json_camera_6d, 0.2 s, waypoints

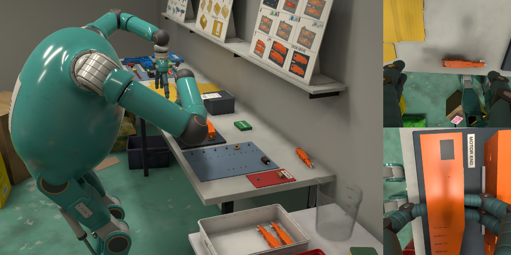R -31 7 1602, -3 80 60, 96 -16 25, 42, tips 0 -32 128, 12 27 129, -12 27 129. L -128 -167 1806, 1 92 39, 30 37 -88, 126, tips 0 75 145, 12 -74 147, -12 -74 147. Base. Camera 661, -2 -92 -39
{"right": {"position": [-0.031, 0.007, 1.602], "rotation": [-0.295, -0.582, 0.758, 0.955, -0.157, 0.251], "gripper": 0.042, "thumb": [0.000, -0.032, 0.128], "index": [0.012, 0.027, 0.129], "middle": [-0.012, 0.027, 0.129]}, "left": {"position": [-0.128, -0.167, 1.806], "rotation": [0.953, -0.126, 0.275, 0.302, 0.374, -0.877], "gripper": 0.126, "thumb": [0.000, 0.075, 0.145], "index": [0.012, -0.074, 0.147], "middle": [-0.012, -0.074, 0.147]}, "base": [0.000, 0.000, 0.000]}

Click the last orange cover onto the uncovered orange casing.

{"right": {"position": [-0.032, 0.006, 1.602], "rotation": [-0.295, -0.577, 0.762, 0.955, -0.156, 0.252], "gripper": 0.027, "thumb": [0.000, -0.009, 0.119], "index": [0.012, 0.008, 0.123], "middle": [-0.012, 0.011, 0.123]}, "left": {"position": [-0.128, -0.168, 1.806], "rotation": [0.953, -0.127, 0.275, 0.302, 0.374, -0.877], "gripper": 0.126, "thumb": [0.000, 0.075, 0.145], "index": [0.012, -0.074, 0.147], "middle": [-0.012, -0.074, 0.147]}, "base": [0.000, 0.000, 0.000]}
